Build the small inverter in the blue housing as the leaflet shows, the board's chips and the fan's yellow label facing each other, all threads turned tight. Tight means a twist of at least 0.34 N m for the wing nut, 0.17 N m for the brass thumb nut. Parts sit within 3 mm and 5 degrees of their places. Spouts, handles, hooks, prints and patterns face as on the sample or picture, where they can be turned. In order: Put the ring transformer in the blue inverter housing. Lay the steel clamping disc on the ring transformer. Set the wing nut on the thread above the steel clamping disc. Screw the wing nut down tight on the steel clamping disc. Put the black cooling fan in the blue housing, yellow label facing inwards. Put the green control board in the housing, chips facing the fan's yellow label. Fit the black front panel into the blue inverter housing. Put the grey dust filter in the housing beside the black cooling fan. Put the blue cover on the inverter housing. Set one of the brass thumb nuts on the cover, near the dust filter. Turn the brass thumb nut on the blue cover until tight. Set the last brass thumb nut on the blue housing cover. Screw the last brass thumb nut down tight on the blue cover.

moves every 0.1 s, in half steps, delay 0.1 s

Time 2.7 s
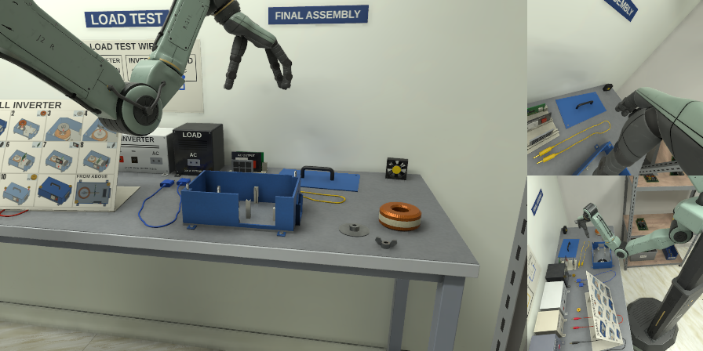C517 R495518499500600500597500526115t519487648i527625649m505626650r484626645e434526442

hold
R503500497
R509500495
R526500487t500503501i500496501m500496500r500496500
R547500477t500505501i500495501m500495500r500495500
R567500464i500495500m500495500r500495500
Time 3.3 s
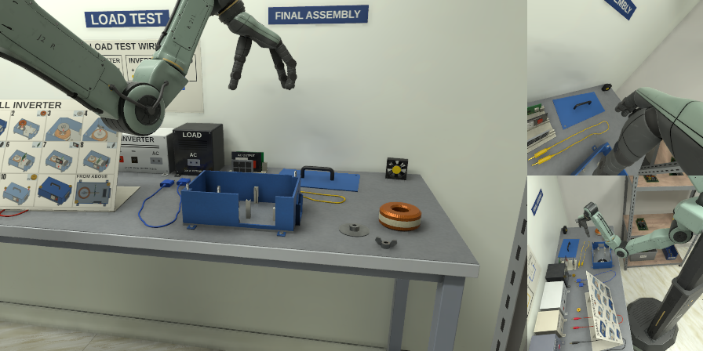C517 R499518498500600500597500526115t519489648i527622650m505623650r484624645e436526441

R585500454t500504500i500496500m500495500r500495500
R595498450t500506501m500498500
R596500449t500519503i500491502m500495501
R595502450t500503500i500498500m500499500
R593506451501498499500t500509501i500495501m500496500
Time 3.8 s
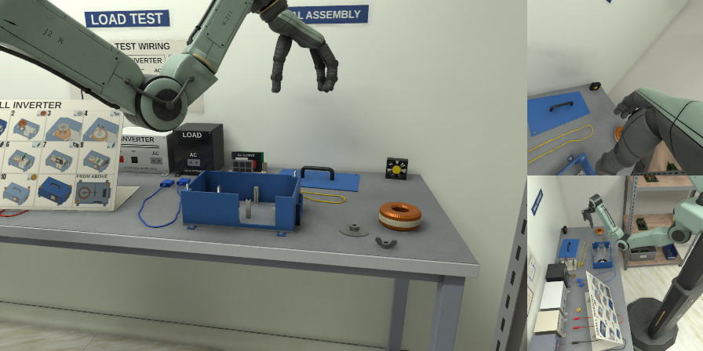C517 R523519485499600500597501526092t520504651i527613651m505616650r484618645e449522433

R593516451t500491498i500505499m500501500
R592526453i500504499m500501500
R590536454
R587544454500500497500
R586546455
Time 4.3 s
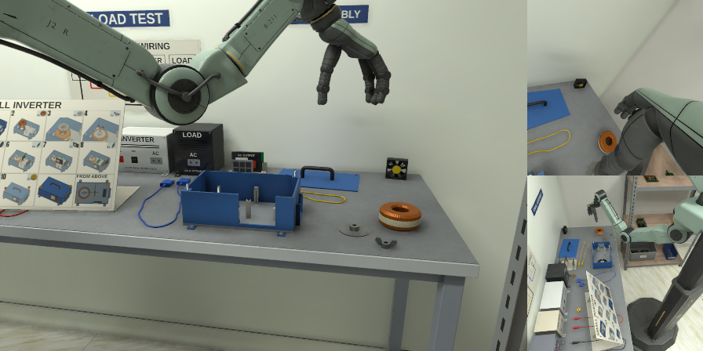C517 R549525471499600500596501527101t519496649i527617650m505617650r484618645e461517423

R586548455t500499500
R585550456
R579554462
R564564467
R544576477
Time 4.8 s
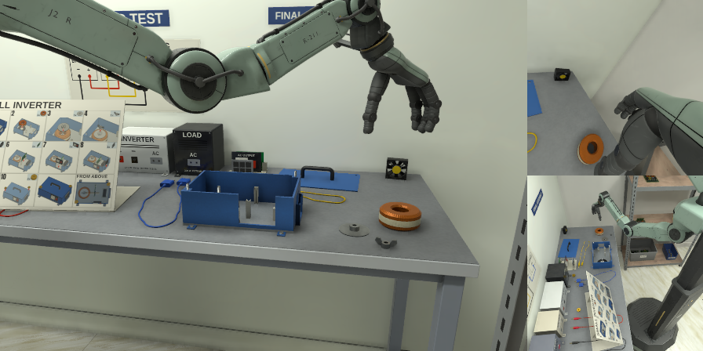C517 R572540459499600500596501527103t519495649i527617650m505617650r484618645e470511414

R525592489
R510602496
R501604501
R499596501
R499576501
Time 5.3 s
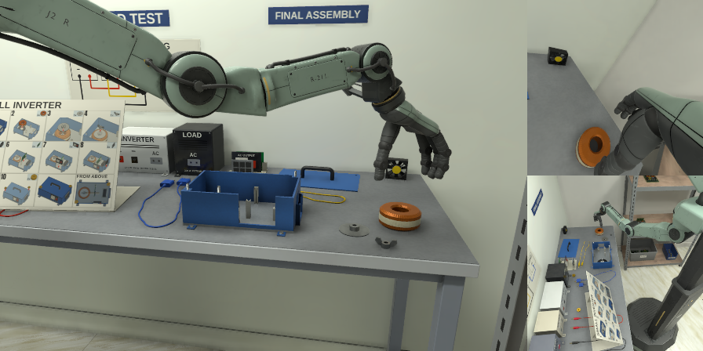C517 R577566457499600500596501527103t519495649i527617650m505617650r484618645e471512411

R497554503
R497528503
R499512501
hold
hold
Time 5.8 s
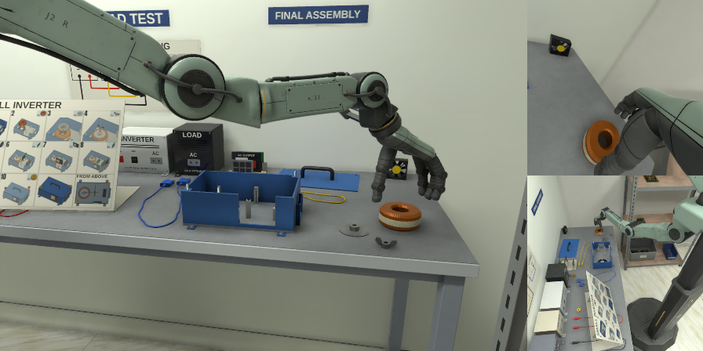C517 R577576457500600500596500527103t519495649i527617650m505617650r484618645e470513411

R500500500500498500500
R497500500
R493500498 B503500500
R487500498 B506500500
R486500496 B509500500
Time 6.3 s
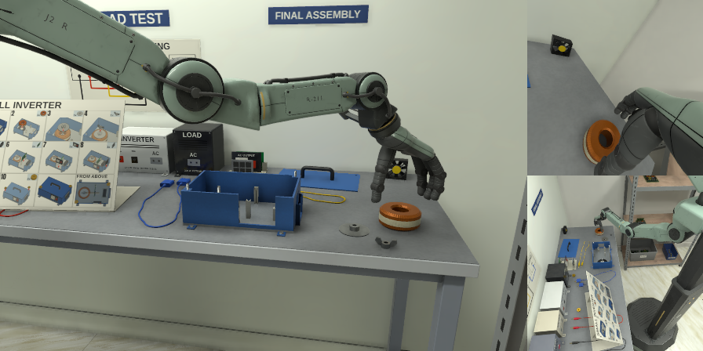C517 R577576457500600500596500528103t519495649i527617650m505617650r484618645e470514411

R482502495 B511500500
R476502494 B512500500
R472500493 B513500500
R472498493 B514500500
R475500493 B515500500
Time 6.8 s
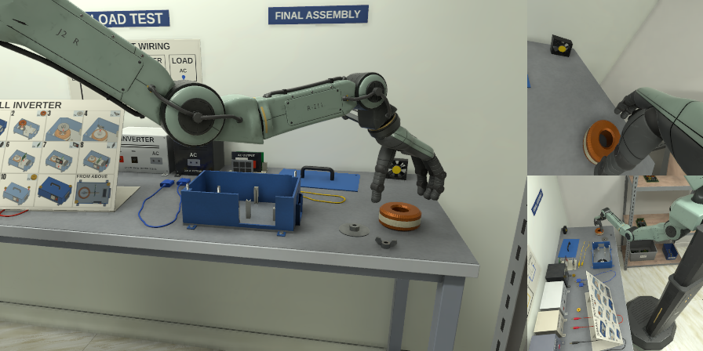C517 R577576457500600500596500528103t519495649i527617650m505617650r484618645e470523411

R475502493 B514500500
R478502493 B512500500
R479500495 B510500500
R483498496 B508500500
R489498497 B506500500
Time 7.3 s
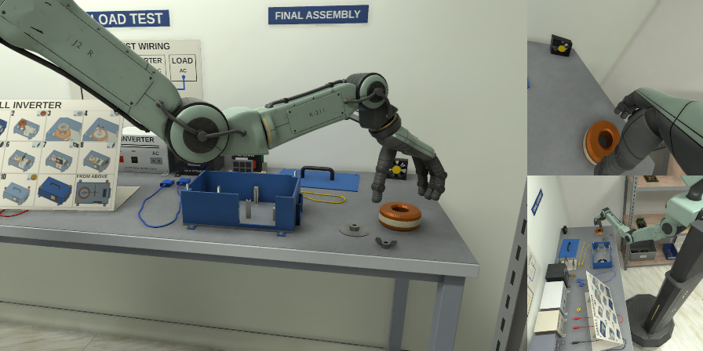C517 R577576457500600500596500528103t519495649i527617650m505617650r484618645e471531410

hold
R499500499
hold
hold
hold
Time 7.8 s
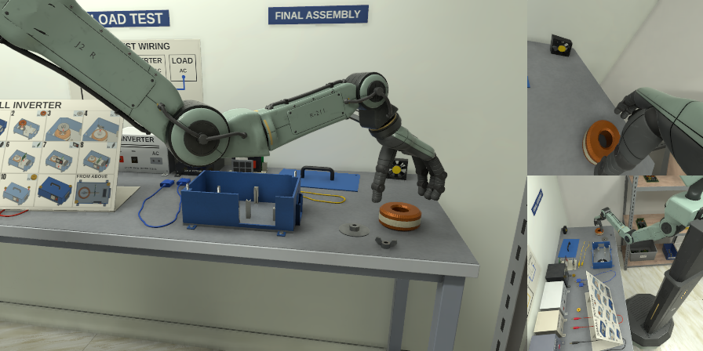C517 R577576457500600500596500528103t519495649i527617650m505617650r484618645e471532410

hold
R500504500
R500510500
R500522500
R500532500
